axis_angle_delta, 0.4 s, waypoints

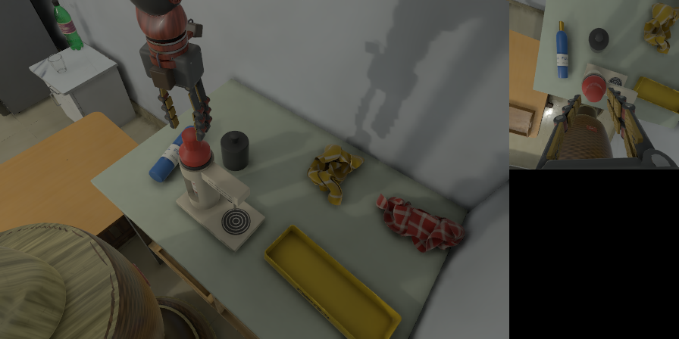R 451 94 326, 1 0 -100, 43 -90 1, 55. Camera 219 -325 801, 42 40 -81, 71 -71 2

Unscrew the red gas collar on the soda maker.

position: 0.2 0.3 -4.5; rotation: 0.24 0.71 0.66 0.3
